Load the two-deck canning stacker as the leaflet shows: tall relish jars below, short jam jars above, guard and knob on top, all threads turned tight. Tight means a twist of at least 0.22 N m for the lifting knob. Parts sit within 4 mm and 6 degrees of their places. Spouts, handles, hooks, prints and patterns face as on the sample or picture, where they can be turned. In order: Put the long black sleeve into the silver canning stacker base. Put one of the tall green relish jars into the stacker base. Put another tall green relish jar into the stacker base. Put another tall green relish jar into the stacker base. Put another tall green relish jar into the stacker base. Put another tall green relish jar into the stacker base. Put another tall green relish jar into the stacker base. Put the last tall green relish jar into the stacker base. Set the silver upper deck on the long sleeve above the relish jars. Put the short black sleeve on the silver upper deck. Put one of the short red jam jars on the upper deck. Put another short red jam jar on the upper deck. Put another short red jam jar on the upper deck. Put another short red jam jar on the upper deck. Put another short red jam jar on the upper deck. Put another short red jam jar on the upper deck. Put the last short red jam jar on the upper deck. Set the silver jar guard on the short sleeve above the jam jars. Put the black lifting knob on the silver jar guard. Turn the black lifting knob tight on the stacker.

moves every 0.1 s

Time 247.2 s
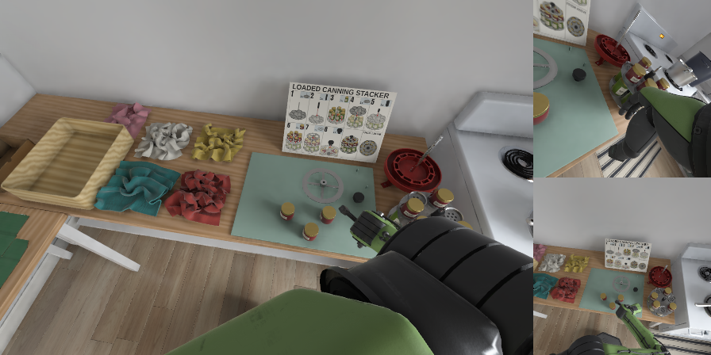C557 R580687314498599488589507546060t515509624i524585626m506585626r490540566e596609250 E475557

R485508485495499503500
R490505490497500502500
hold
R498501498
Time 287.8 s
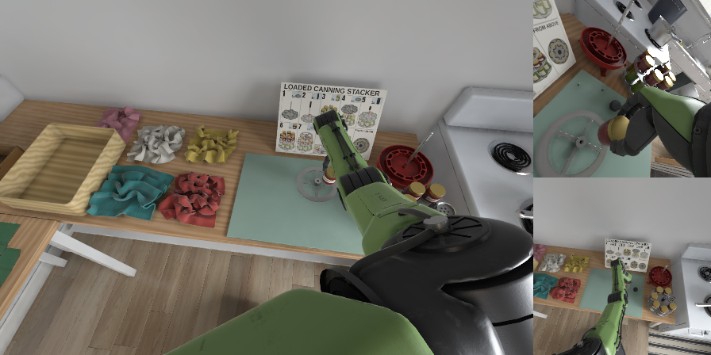C557 R562681378479598493595519477043t515517624i524575626m507575625r490543556e550610314 E475557

R544476524501481499500
R544475522501480498500
R543474521501480497500
R541473520501481497500
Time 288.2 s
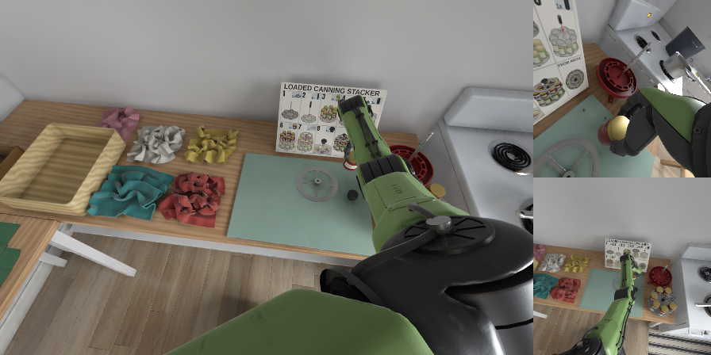C557 R581671387484598489599516505043t515517624i524575626m507575625r490543556e559604317 E475557

R537475517500484497500
R531478513500487497500
R522484508500490497500
R514488505500493498500t502518496r500501500
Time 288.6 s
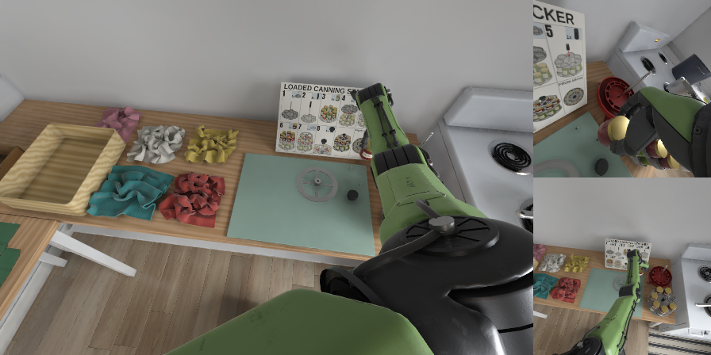C557 R593663392491599486597512522043t515517624i524575626m507575626r490543556e564599319 E475557

R508493502500496498500
hold
hold
hold
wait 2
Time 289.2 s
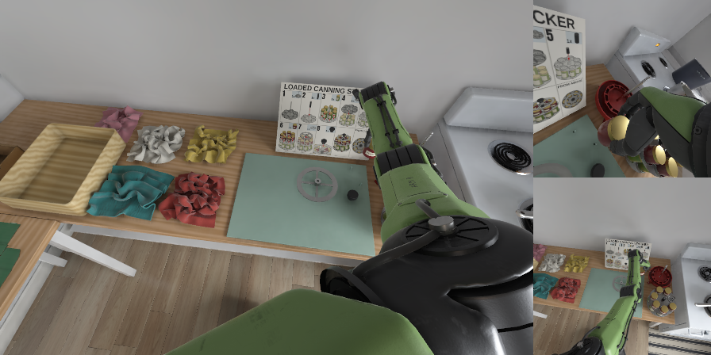C557 R594662392492599486596511524043t516517624i524575626m507575626r490544556e566598319 E475557

hold
R499499500
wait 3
B500500496
B500500485
B500500468
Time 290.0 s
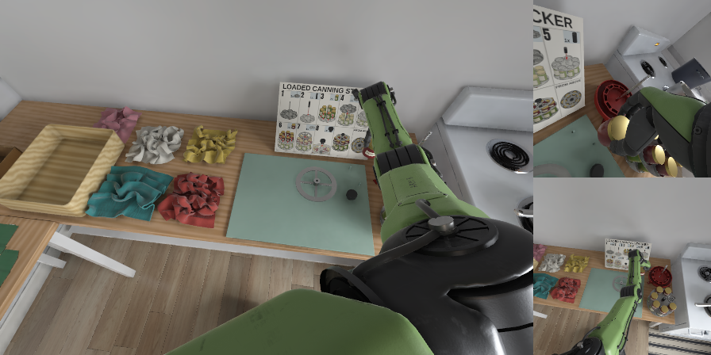C557 R594662392492599486596511524043t516517624i524575626m507575626r490544556e566598319 E475557

R502500499 B500500452
B500500439
R503499499 B500500431
B500500427
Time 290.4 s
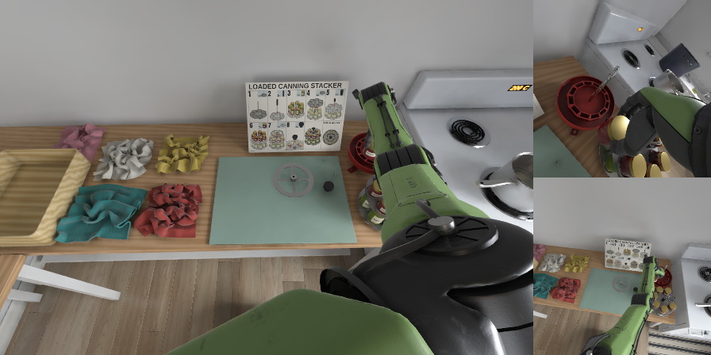C557 R594662392492599486596511524043t516517624i524575626m507575626r490544556e566598319 E475557

B500500428
B500500434
B500500444
B500500458
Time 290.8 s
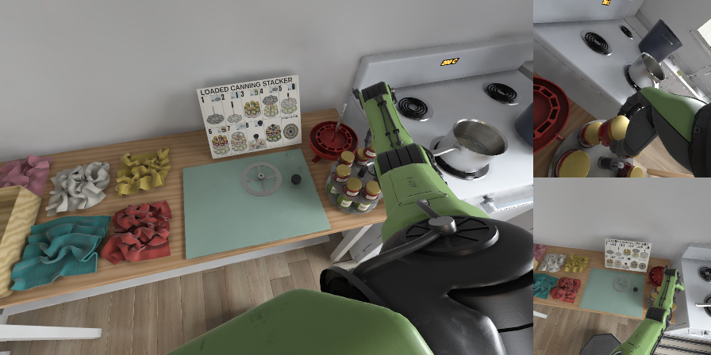C557 R595662392492599486596511524043t516517624i524575626m507575626r490544556e567598318 E475557

R498499500 B500500474
R497499500
R496499501
hold
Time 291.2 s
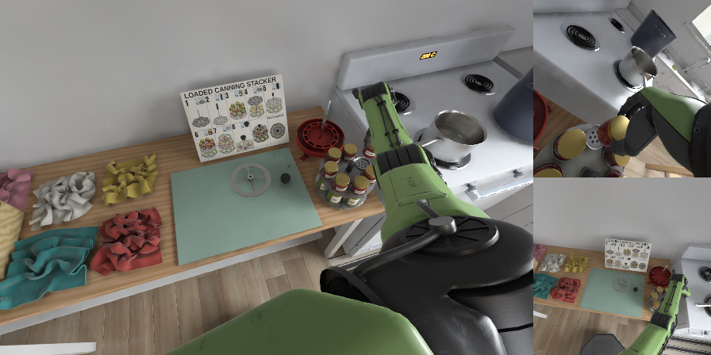C557 R594662392492599486596511524043t516517624i524575626m507575626r490544556e566598319 E475557

hold
hold
hold
R501503499500498500500
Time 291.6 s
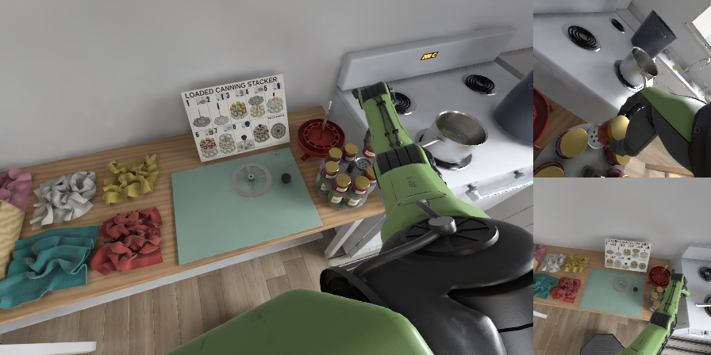C557 R594662392492599486596511524043t516517624i524575626m507575626r490544556e566598319 E475557

R500509499501495499500
R499515499501492499500
R499520500501489499500
R500523500501488499500
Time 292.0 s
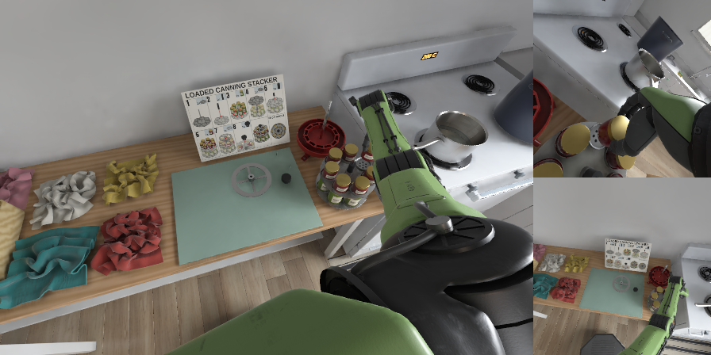C557 R594668392494599486594510534043t516517624i524575626m507575626r490544556e566601317 E475557

R499524500501488500500
R499522500500489500500
R499517500500491500500
R499512500500493500500
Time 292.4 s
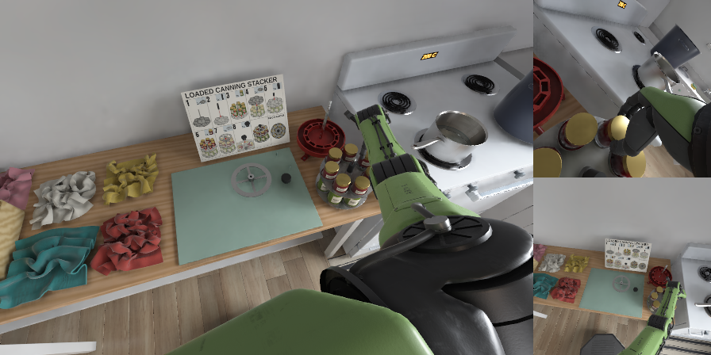C557 R594677392497599486587510548043t516517624i524575626m507575626r490544556e564603316 E475557

R499509500500494500500
R500507500501495500500
R500506500501497500500t501513498i499493499m499493498
R500503500500498500500t500504500i500498500m500498500
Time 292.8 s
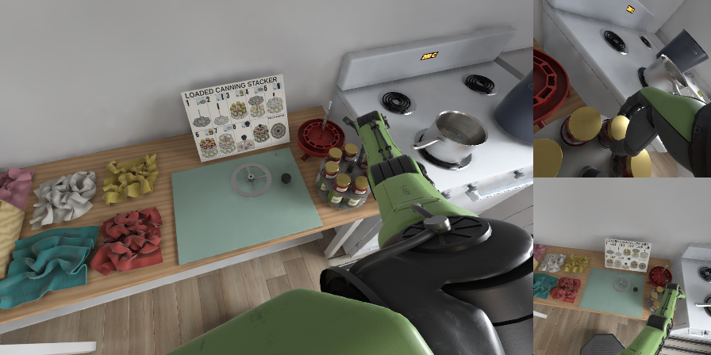C557 R594680392498599486583509554043t516517624i524575626m506575626r490544556e564603316 E475557

Rt500499500i500501500m500501500
Rt500498500i500502500m501502500
Rt500497500i500504500m500503500
Rt500496500i500504500m500504500
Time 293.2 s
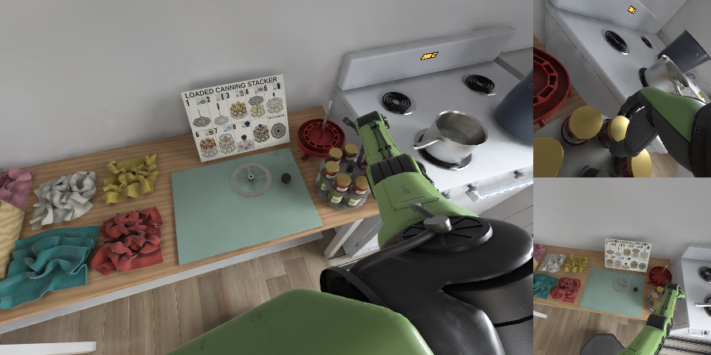C557 R594680392498599486583510555048t516515624i524578626m507578626r490544556e564603316 E475557

Rt500495500i500506500m500506500r500498504
Rt500497500i500504500r500497506
Rr500497507
Rr500499505
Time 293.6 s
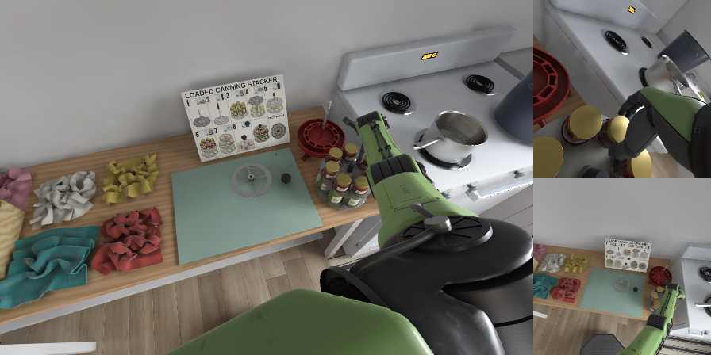C557 R594680392498599486583510555058t516510624i524583626m507583626r490541562e564603316 E475557

Rr500500504
hold
Rr500500502
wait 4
R500500500
hold
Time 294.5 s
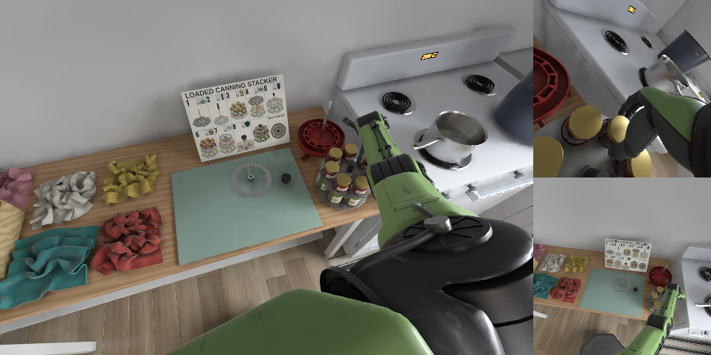C557 R594680392498599486583510555058t516510624i524583626m507584626r490540566e564603317 E475557

hold
R500496500500503500500
R500490500500505500500t499504500i500496500m500495500
R500482501500509500500t499512500i500488500m500488500
R496477502501510500500
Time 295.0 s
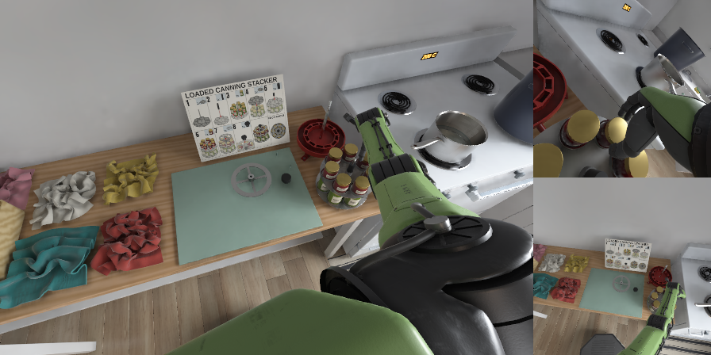C557 R594677392497599486587510549050t515514624i524579626m507579626r490540566e564602316 E475557

R482478511504505502500t500505499i499498499m500498499r500500499
R467483519507497503500t501500500i500497500m500497500r500499500
R457491523509490504500t501501500i500497500m500497500r500499500
R454498522510487504500t501508499i500492499m499493499r500500498
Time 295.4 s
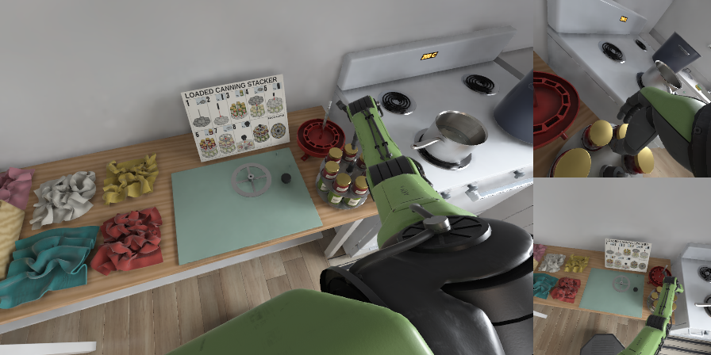C557 R583670399494600495586508551037t515520624i524572626m507572626r490540566e563604316 E475557

R453505518509485504500t500501500i500499500m500499500r500501500
R454508514509484503500t499501500m500501500
R455513509508483503500t499498501
R456517504508483503500
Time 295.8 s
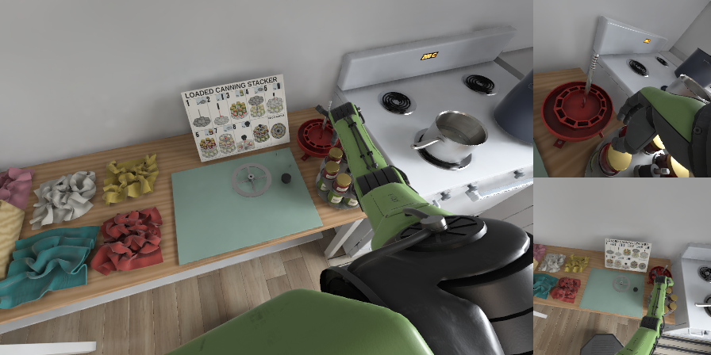C557 R564672406489599505572505569033t515523624i524570626m506571625r490541566e557610313 E475557

R457522498507483502500
R459526492507483502500
R460530486507483502500
R463533481507483502500
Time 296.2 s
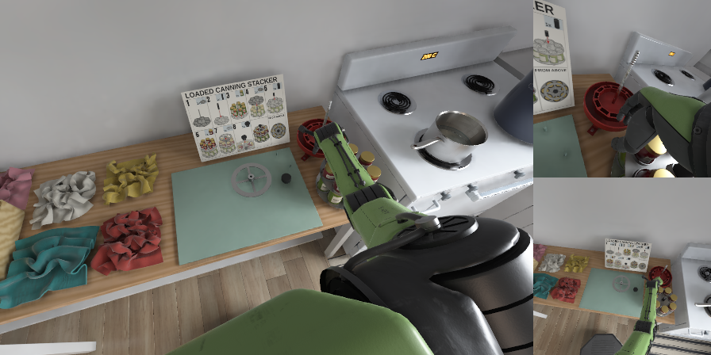C557 R547683403484598511553499585034t515522625i524571626m506571625r490541566e553617305 E475557

R468533477506484501500
R473532475506486501500
R478526477505489502500
R483520480504492501500
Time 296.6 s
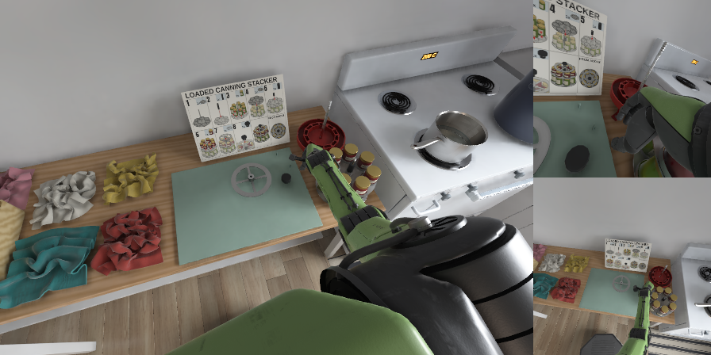C557 R536695394480597516535492593034t515522625i524571626m506571625r490541566e551623296 E475557

R488513486502495501500
R493509491501497501500
R496505495
R498502498500499500500
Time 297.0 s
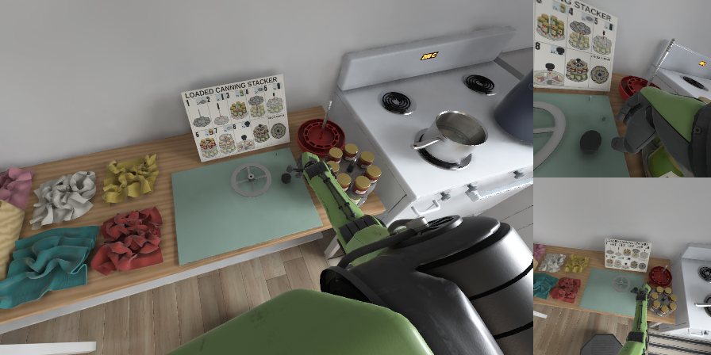C557 R532699390478596517530490595034t515522625i524571626m506571625r490541566e550625293 E475557

hold
hold
B500500501
B500500510
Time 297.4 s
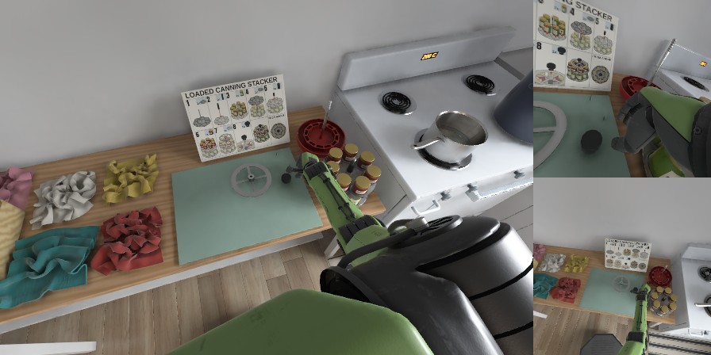C557 R532699390478596517529490595034t515522625i524571626m506571625r490541566e550625293 E475557

B500500527
R499500500 B500500546
R498500500 B500500559
R497500500 B500500565
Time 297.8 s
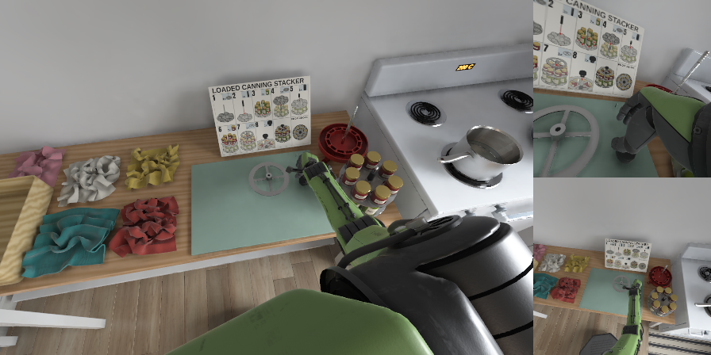C557 R531699390478596517529490595034t515522625i524571626m506571625r490541566e551625292 E475557

B500500564
B500500556
B500500541
R502500500 B500500522
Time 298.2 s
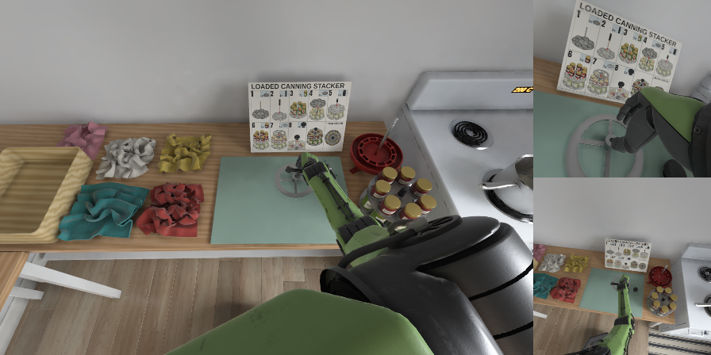C557 R532699390478596517529490595034t515522625i524571626m506571625r490541566e551625292 E475557

R502500500
R502500499
R501500499
hold
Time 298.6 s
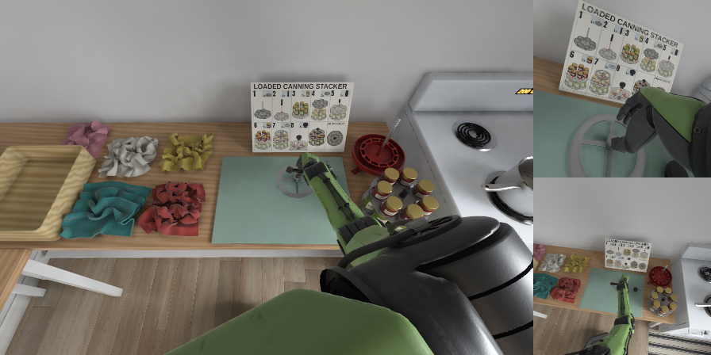C557 R532699390478596517529490595034t515522625i524571626m506571625r490541566e550625293 E475557

hold
R499501500
R499506500500499500500
R499512499
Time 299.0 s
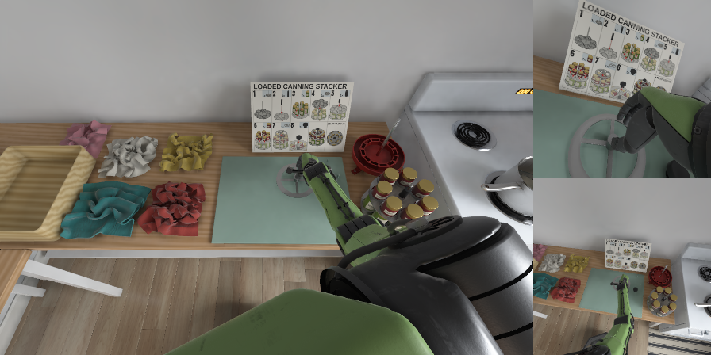C557 R532701390478596517529490595034t515522625i524571626m506571625r490541566e549625293 E475557

R499518500501498500500
R499521500
R499521500500499500500
R499518500
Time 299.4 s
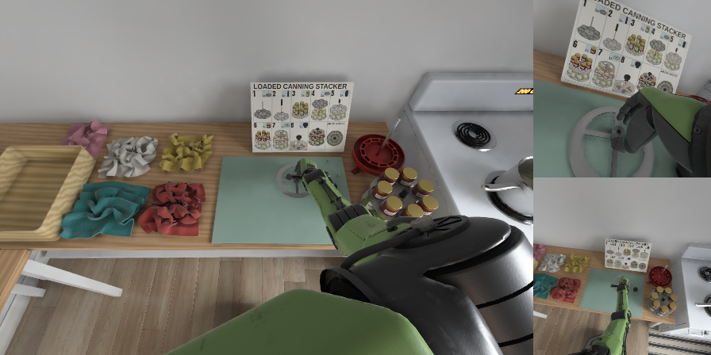C557 R531709389477596517527490596034t515522625i524571626m506571625r490541566e545623299 E475557

R500513500
R500508500
R500504500
R500502500
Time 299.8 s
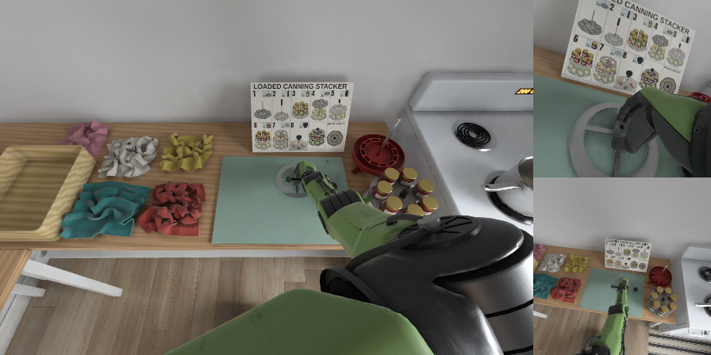C557 R531713389477596517527490596034t515522625i524571626m506571625r490541566e540619305 E475557

hold
hold
hold
Rt500507500i500494500m500495500
hold
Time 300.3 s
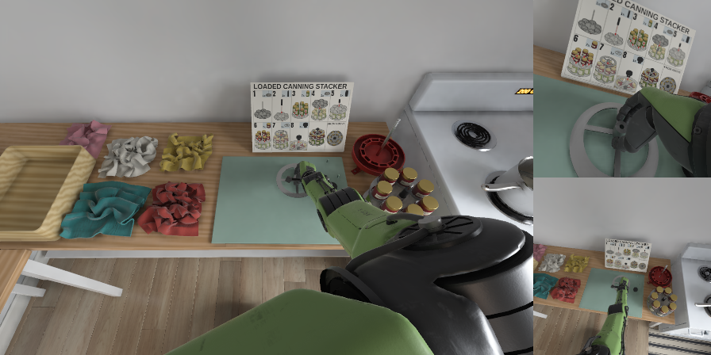C557 R531713389477596516527490596028t515526625i524568626m506569625r490541566e540618306 E475557

Rt500506500i500494500m500495500
Rt500505500i500494500m500495500
Rt500505500i500494500m500499500
Rt500501499i500498499m500499499
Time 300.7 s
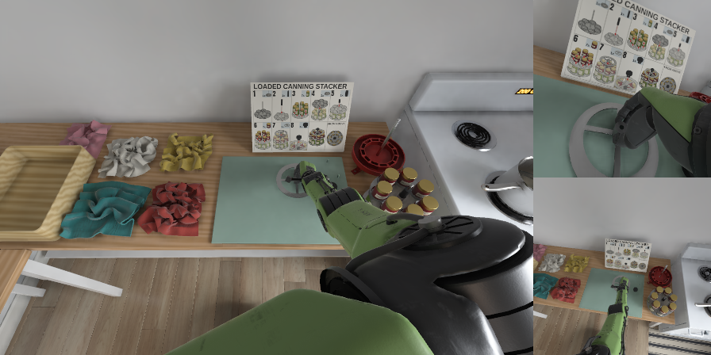C557 R531713390477596517527490596020t515530625i524563626m507566626r490541566e540618306 E475557

Rt501510497i499495498m500495498r500500499
Rt502519493i498491496m499490496r500500497
Rt502522492i498489496m499489496
Rr500500497
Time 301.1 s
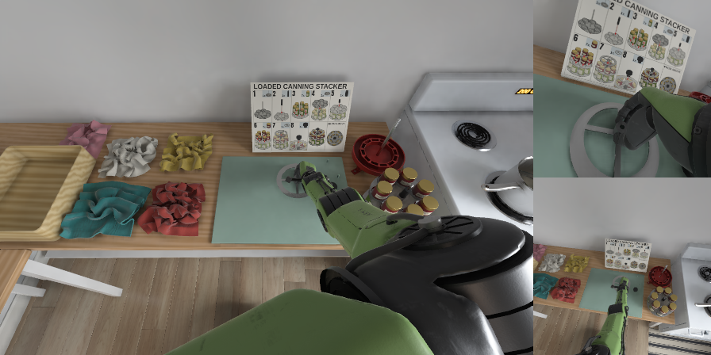C557 R531713389477596516527490596017t515532624i524562625m506565625r490541563e540618306 E475557

Rt502521493m500489496r500500497
Ri498489497
Rt502522492r500500497
hold
Rt503523491i498489496m499488495r500501497
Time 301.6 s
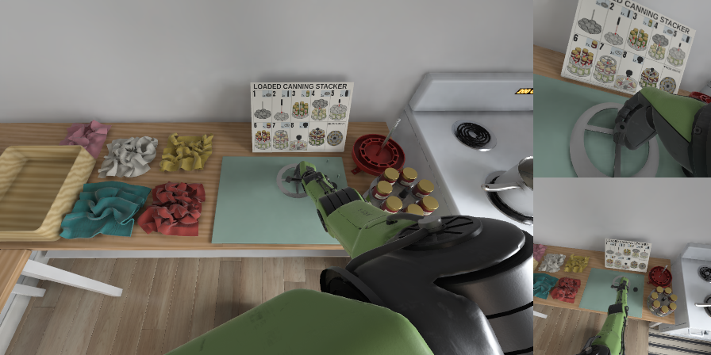C557 R531713389477596516527490596016t515532624i524561625m506564625r490541559e540618306 E475557

R500499500t503524491
R500498500r500501498
R500494500
R500488500r500501499
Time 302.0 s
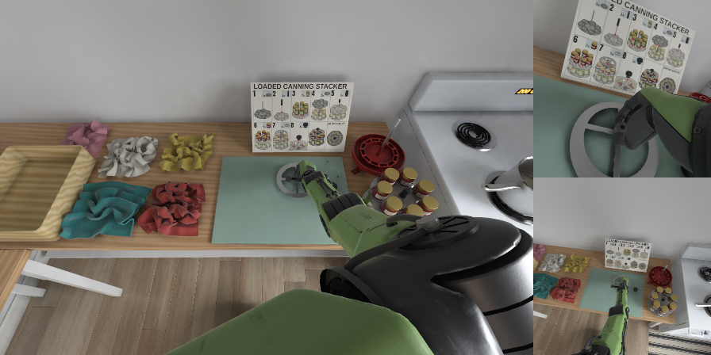C557 R531711389477596516527490596016t515532624i524561625m506564625r490542557e541620304 E475557

R504480501500501500500
R512472502500504500500
R524468504500507500500
R536469506500511500500
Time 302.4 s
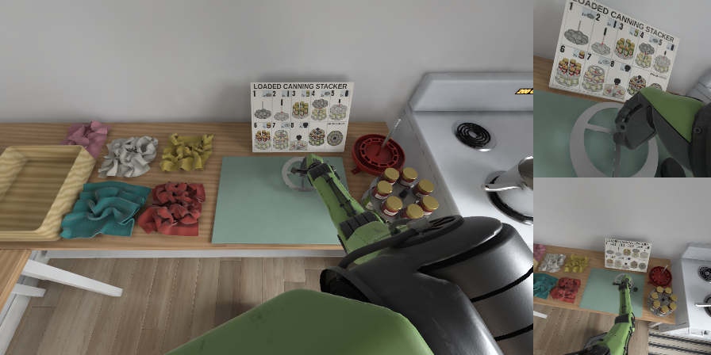C557 R539700391479596518534490594016t515532624i524561625m506564625r490543556e550624295 E475557

R545470508500513500500
R548472508500514500500
R549472507501513500500
R549472506502513499500
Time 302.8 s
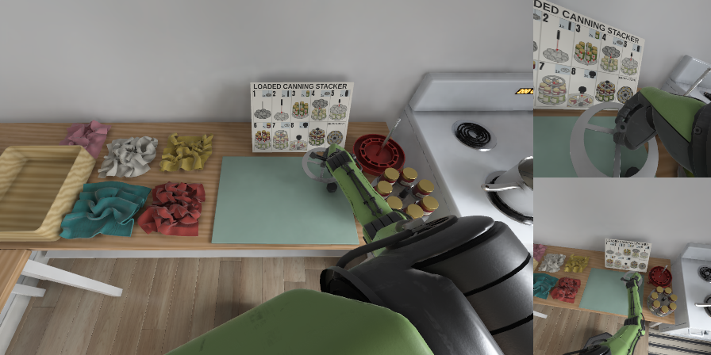C557 R558689394483596522551490585016t515532624i524561625m506564625r490543556e563621293 E475557

R549471505503512499500
R548470505504512499500
R548470504505511499500
R548469503505510499500
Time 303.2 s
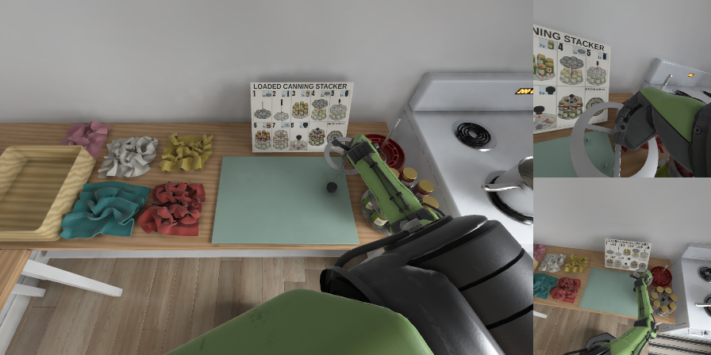C557 R578677396488595530564484575016t515532624i524561625m506564625r490543556e575616292 E475557

R549470500506510498500
R549473497506509498500
R550480491505508498500
R552487485504507498500
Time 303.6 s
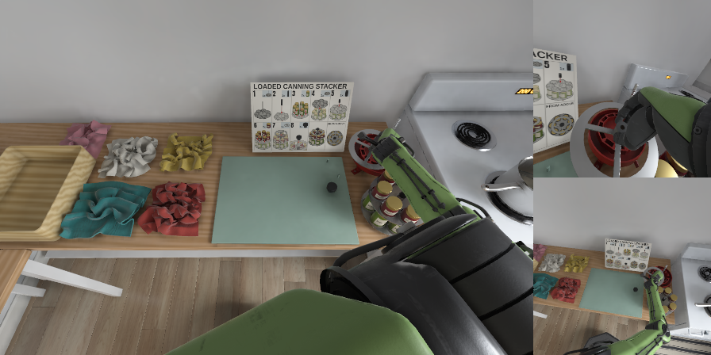C557 R599668394495592538572477565016t515532624i524561625m506564625r490543556e588608289 E475557

R552493481503505498500
R552496478502503498500
R551498475501502498500
R550498472500500498500
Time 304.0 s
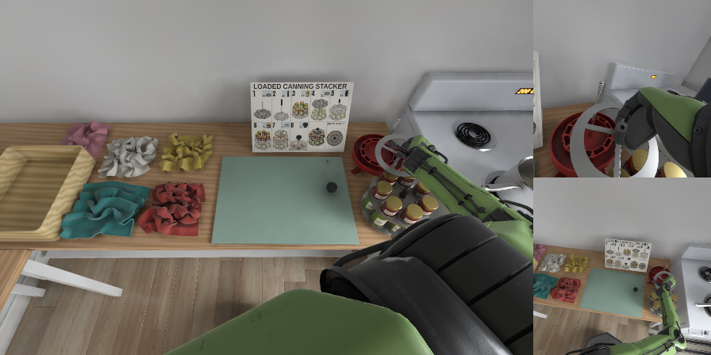C557 R621667385498591541574474562016t515532624i524561625m505564625r490543556e599598284 E475557

R549498470499496499500
R548495469498492500500
R540491472497488500500
R529487477495484500500t502524491i497488496
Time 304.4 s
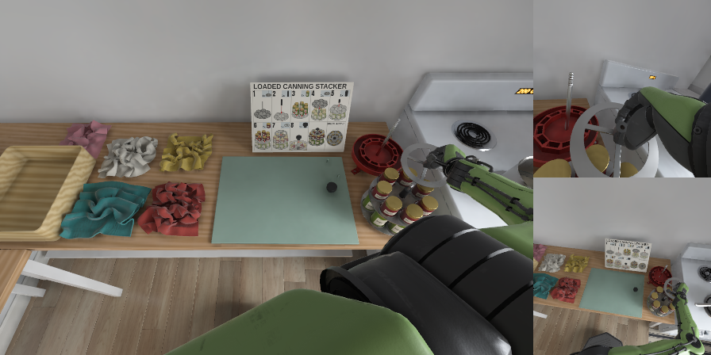C557 R638664373493593537565476572016t515532624i524561625m505564625r490543556e609586280 E475557

R514486483495482501500
R503487488495481501500
R494489491495481501500
R489492491495481500500
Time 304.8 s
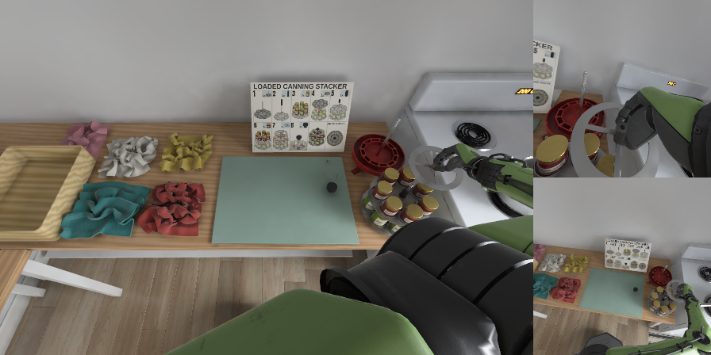C557 R639660368483595527544483588016t514532624i523561625m505564625r490543556e613575281 E475557

R486494490495481500500
R484496489496480501500
R481496489497480501500
R480497488497480501500
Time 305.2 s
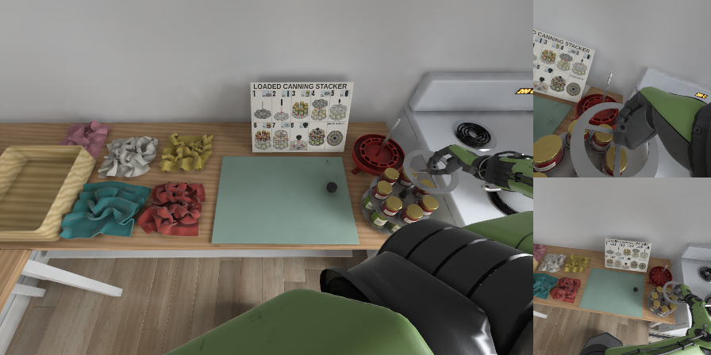C557 R632659363476596516517488598016t514532624i523561625m505564625r490543556e614571282 E475557

R479498487497481500500
R479499487498481500500
R479502486499483500500
R481505486500486500500
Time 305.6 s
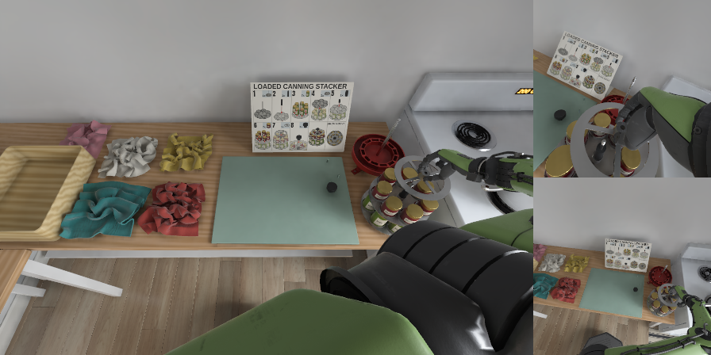C557 R623659357474596507492491599016t514532624i523561625m505564625r490543556e614569282 E475557

R485507488501492500500
R490507493
R495506497500501501500
R498504499
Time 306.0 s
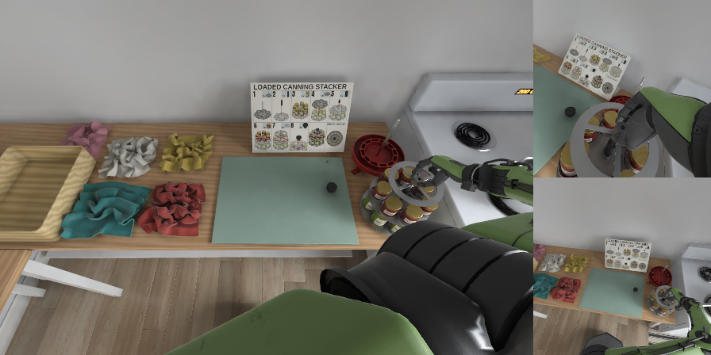C557 R620662355473596506488490599016t514532624i523561625m505564625r490543556e614571281 E475557

hold
hold
hold
hold
R498502499500501499500t502526490i498487495m500487495
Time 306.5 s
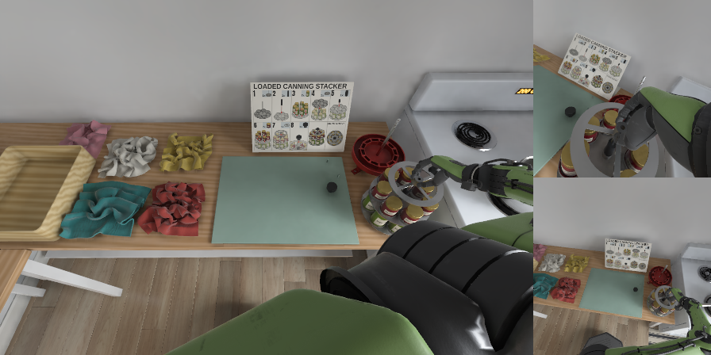C557 R620662355473596506488490599016t514532624i523561625m505564625r490543556e614571280 E475557

R497504499500501498500
R497505499500502498500
R498504500500503499500m500487494
R499503500500503499500
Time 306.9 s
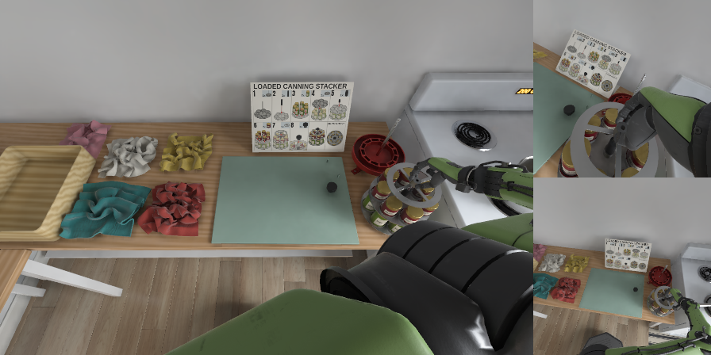C557 R619664355475597506490491599016t514532624i523561625m505564625r490543556e614571280 E475557

R499502500500503500500
hold
R499500501
R499499500
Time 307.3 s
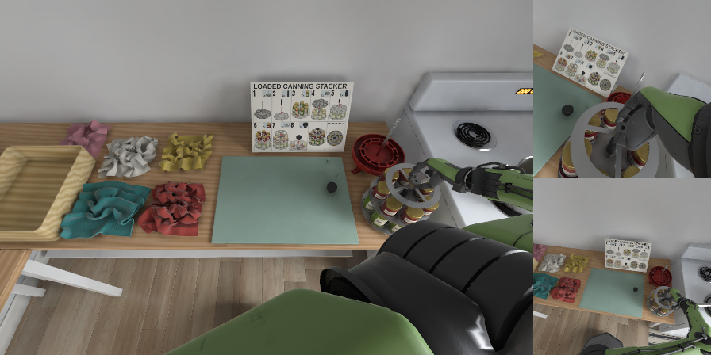C557 R619665355475597507493491599016t514532624i523561625m505564625r490543556e614572279 E475557

hold
R499499498500499500500
R500500498
R501500499
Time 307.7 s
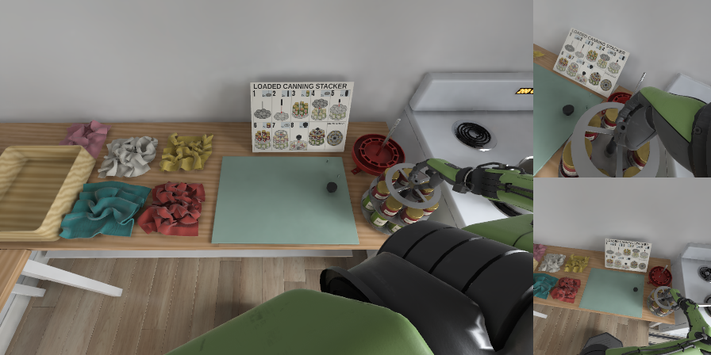C557 R619665354475597507492491599016t513532624i523561625m505564625r490543556e614572279 E475557

R501499500500501500500
R501499500500502500500
R500500501500502500500
R499502501500502500500
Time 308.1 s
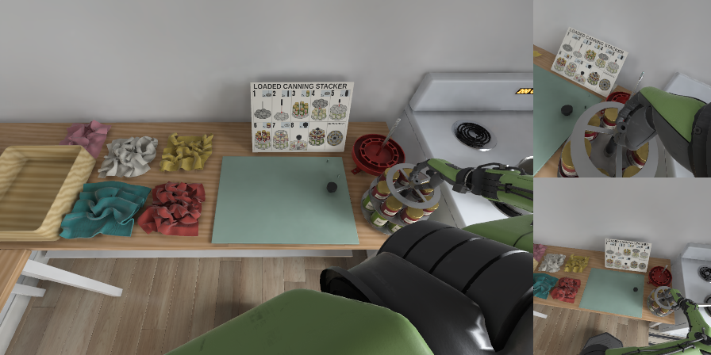C557 R619666355475596507494491599016t513532624i523561625m505564625r490543556e614572279 E475557

R499503500500502499500
hold
R499500499500501500500t505527489
hold
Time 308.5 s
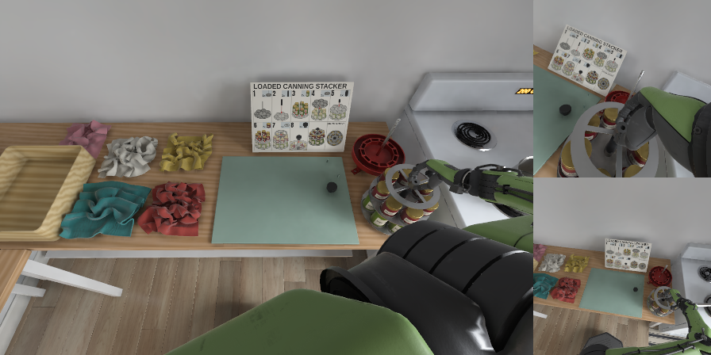C557 R619666355475597508496491600016t513532624i523561625m505564625r490543556e614573279 E475557

hold
R500502500501503500500
R500505500501505500500
R499509500500509500500
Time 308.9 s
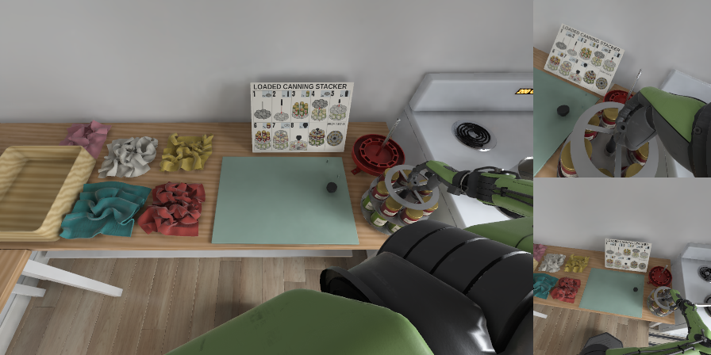C557 R619668355475596509500490600016t514532624i523561625m505564625r490543556e614574278 E475557

R499511500500511500500
R499511500500511500500
R500509500500509500500
R500506500500507500500
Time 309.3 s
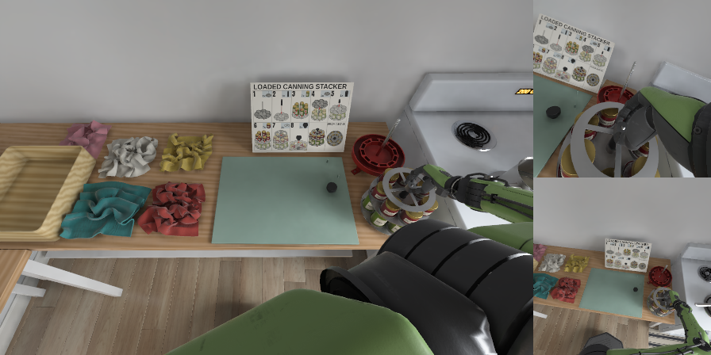C557 R619672355477596513515490598016t514532624i523561625m505564625r490543556e613578275 E475557

R500503500500504500500
R500501500500502500500
hold
hold
